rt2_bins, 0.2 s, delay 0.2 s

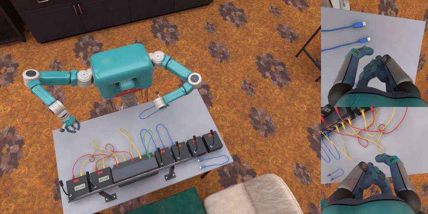R 358 -411 291, 38 18 -91, -83 -38 -42, 0, tips 0 18 95, 11 0 123, 0 -16 67, -12 0 123. L 278 241 131, -37 33 -87, -65 57 49, 0, tips 0 -18 95, 12 0 123, 0 16 67, -12 0 123. Base. Camera 1049 -81 1659, -44 16 -88, 33 94 1

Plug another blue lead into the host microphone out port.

0 128 128 128 128 128 128 255 128 128 128 128 128 128 128 128 128 128 128 128 123 117 111 129 128 85 255 128 128 128 128 128 128 128 128 128 128 128 128 128 128 128
